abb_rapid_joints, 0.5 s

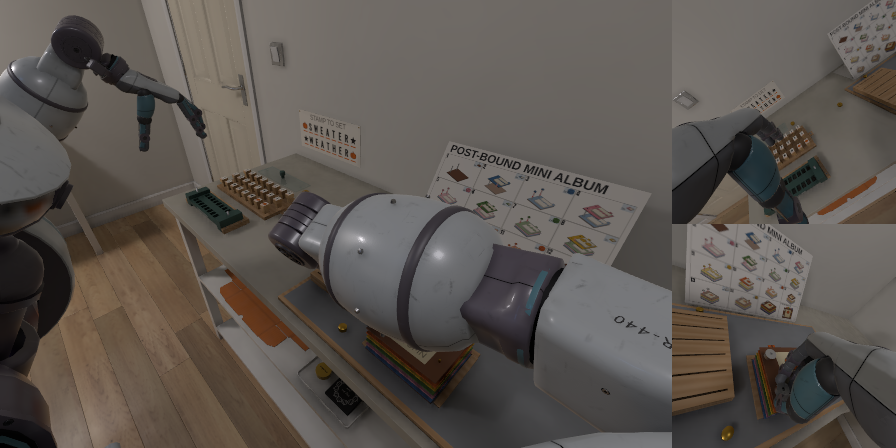R joints 145 40 -105 136 69 -102 131, 596 -107 873, 2 1 -100, 79 -61 1, 14, tips 22 41 152, 34 77 154, 8 73 154. L joints 9 78 72 125 89 -98 23, 490 527 1083, 0 0 -100, -100 0 0, 119, tips 21 14 152, 30 -130 154, 6 -130 154. Torso joints 264. Base. Camera 279 -374 1353, 53 65 -55, 76 -65 -3
T_ROB_R: MoveAbsJ [144.8,39.7,-105.1,135.5,68.5,-102.0,131.2], vmax, fine, tool0;
T_ROB_R: g_MoveTo 13.9;
T_ROB_R: Set_thumb [21.6,41.1,152.4];
T_ROB_R: Set_index [33.7,77.3,154.4];
T_ROB_R: Set_middle [7.9,73.5,153.7];
T_ROB_L: MoveAbsJ [9.0,77.7,71.9,124.7,89.3,-98.3,23.1], vmax, fine, tool0;
T_ROB_L: g_MoveTo 119.0;
T_ROB_L: Set_thumb [21.4,13.5,151.9];
T_ROB_L: Set_index [29.9,-129.6,153.6];
T_ROB_L: Set_middle [5.8,-130.1,154.5];
Set_torso [263.6];
Set_base [0.0,0.0,0.0];

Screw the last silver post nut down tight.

T_ROB_R: MoveAbsJ [147.9,30.1,-109.4,125.6,88.4,-109.1,161.8], vmax, fine, tool0;
T_ROB_R: g_MoveTo 0.2;
T_ROB_R: Set_thumb [26.0,62.5,144.7];
T_ROB_R: Set_index [31.7,64.3,150.6];
T_ROB_R: Set_middle [8.9,66.2,150.5];
T_ROB_L: MoveAbsJ [8.9,77.5,71.7,124.8,89.2,-98.1,23.1], vmax, fine, tool0;
Set_torso [265.7];
